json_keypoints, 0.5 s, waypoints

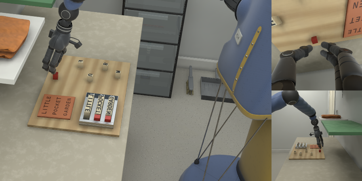R 873 -191 78, 23 -6 -97, 50 86 7, 25, tips 0 -25 177, 15 23 178, -15 22 178. Base. Camera 955 1357 1148, -22 -76 -61, -97 21 9
{"arm": {"points": [844.6, -184.4, 194.4, 861.7, -210.3, 76.4, 883.9, -171.8, 79.5], "thumb": [0.0, -24.5, 176.5], "index": [15.2, 22.7, 178.3], "middle": [-15.2, 22.5, 177.8]}, "base": [0.0, 0.0, 0.000]}

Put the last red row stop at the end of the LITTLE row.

{"arm": {"points": [843.1, -187.0, 164.0, 859.9, -214.6, 46.4, 883.5, -176.8, 49.3], "thumb": [0.0, -24.2, 176.4], "index": [15.2, 22.7, 178.1], "middle": [-15.2, 22.6, 177.8]}, "base": [0.0, -0.1, 0.000]}
